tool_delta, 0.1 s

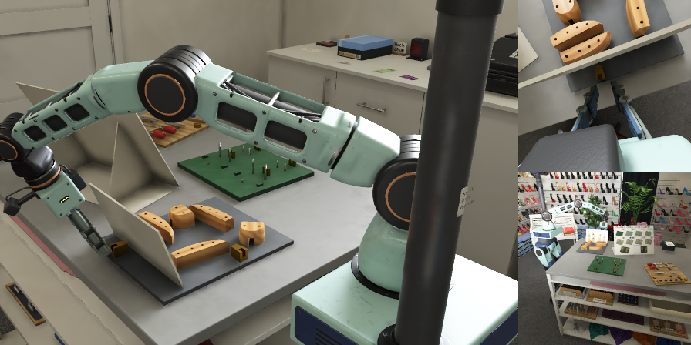R -325 585 966, 34 91 25, 60 -1 -80, 31. Base. Camera 638, 0 40 92, 100 -1 0

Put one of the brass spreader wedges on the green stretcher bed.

R513499513500500500500 B500500500
